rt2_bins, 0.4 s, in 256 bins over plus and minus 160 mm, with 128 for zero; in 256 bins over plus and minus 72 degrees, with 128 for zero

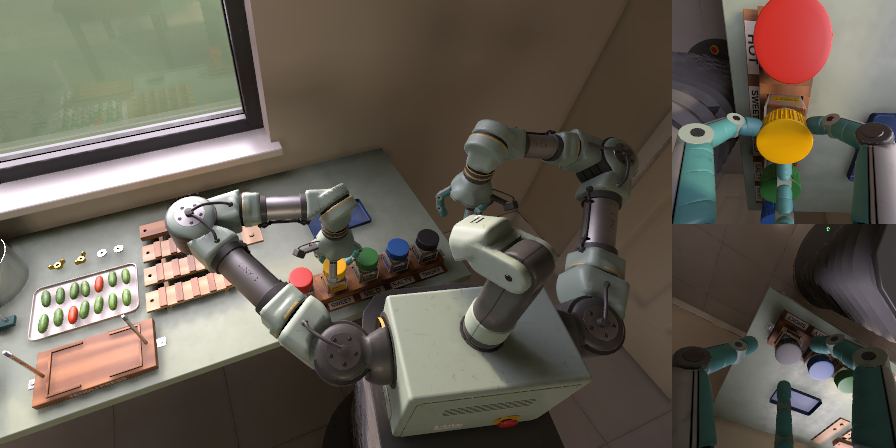R 370 -116 209, 0 0 -100, -25 97 0, 66, tips 0 -41 144, 35 21 144, -36 21 144. L 340 193 100, 1 -1 -100, 67 74 0, 52, tips 0 34 139, 28 -18 137, -29 -17 137. Base. Camera -214 261 929, 64 -8 -76, -11 -99 1

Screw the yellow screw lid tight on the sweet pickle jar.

0 128 128 128 128 128 128 135 128 128 128 128 128 128 128 128 128 128 128 128 128 128 43 189 128 128 128 129 128 128 128 128 128 128 128 128
